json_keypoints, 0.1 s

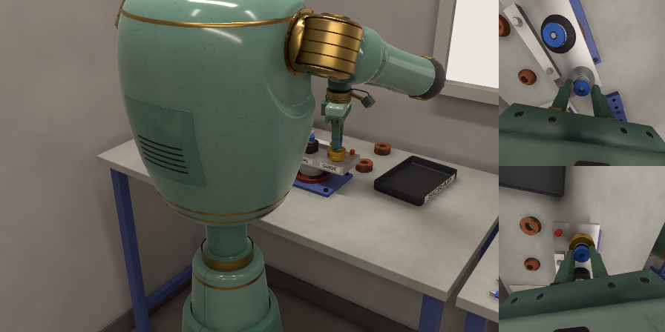R 423 -53 150, 0 0 -100, -96 -27 0, 27. L 423 123 151, 0 0 -100, -79 61 0, 36. Base. Camera -816 -721 798, 70 55 -46, 61 -79 -3
{"right": {"points": [423.5, -52.7, 270.3, 445.8, -46.5, 150.3, 400.9, -59.3, 150.4]}, "left": {"points": [422.9, 123.1, 270.6, 401.1, 140.3, 150.6, 445.6, 105.9, 150.7]}, "base": [0.0, 0.0, 0.000]}

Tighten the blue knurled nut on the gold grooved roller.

{"right": {"points": [423.8, -53.8, 269.9, 433.7, -53.7, 149.9, 413.7, -54.0, 149.9]}, "left": {"points": [422.9, 123.4, 271.3, 417.2, 131.4, 151.3, 429.4, 115.2, 151.4]}}
